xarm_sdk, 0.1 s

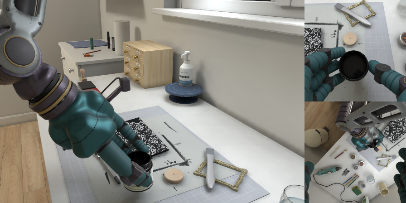R 737 63 515, 0 0 -100, 0 100 0, 202, tips 0 -119 232, 37 116 235, 0 116 235, -37 116 235. L 769 181 93, 44 41 -79, 68 -73 0, 66, tips 0 44 231, 37 -35 232, 0 -49 235, -37 -39 233. Camera 964 -273 465, -30 87 -39, 95 32 0
right.set_servo_cartesian([736.8, 63.2, 514.7, -179.9, -0.2, -179.9])
right.set_gripper_position(850)
right.move_thumb(0.0, -119.1, 232.1)
right.move_index(36.8, 116.4, 234.7)
right.move_middle(0.0, 116.4, 234.7)
right.move_ring(-36.8, 116.4, 234.7)
left.set_servo_cartesian([768.8, 180.8, 92.6, 179.9, -37.4, 43.1])
left.set_gripper_position(276)
left.move_thumb(0.0, 44.5, 230.9)
left.move_index(36.8, -35.3, 232.4)
left.move_middle(0.0, -49.4, 234.8)
left.move_ring(-36.8, -38.7, 233.3)

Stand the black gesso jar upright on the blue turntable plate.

right.set_servo_cartesian([736.0, 63.0, 515.2, -179.9, -0.1, -180.0])
right.move_thumb(0.0, -119.0, 232.1)
left.set_servo_cartesian([765.7, 214.9, 126.8, 179.9, -37.4, 45.8])
left.set_gripper_position(214)
left.move_thumb(0.0, 24.0, 225.7)
left.move_index(36.9, -31.9, 231.6)
left.move_middle(0.0, -28.7, 230.6)
left.move_ring(-36.9, -30.1, 231.4)
